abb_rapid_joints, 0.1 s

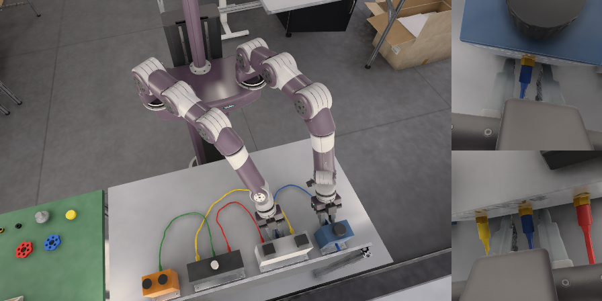R joints -32 90 -12 62 132 -8 -99, 624 133 60, 53 20 -82, 1 -97 -23, 28. L joints 16 73 2 78 -48 -6 34, 622 334 62, 50 6 -86, 2 -100 -6, 28. Torso joints 869. Base. Camera 821 -66 1073, -52 8 -85, 23 97 -5
T_ROB_R: MoveAbsJ [-31.9,89.8,-11.6,62.0,131.8,-8.4,-98.9], vmax, fine, tool0;
T_ROB_R: g_MoveTo 28.0;
T_ROB_L: MoveAbsJ [16.2,73.3,2.4,78.1,-48.4,-6.3,33.6], vmax, fine, tool0;
T_ROB_L: g_MoveTo 28.0;
Set_torso [869.1];
Set_base [0.0,0.0,0.0];

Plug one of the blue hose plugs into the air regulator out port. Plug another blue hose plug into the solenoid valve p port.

T_ROB_R: MoveAbsJ [-32.2,82.8,-7.3,67.6,112.9,-7.0,-79.7], vmax, fine, tool0;
T_ROB_L: MoveAbsJ [16.5,66.8,7.9,80.3,-42.6,-7.2,27.4], vmax, fine, tool0;
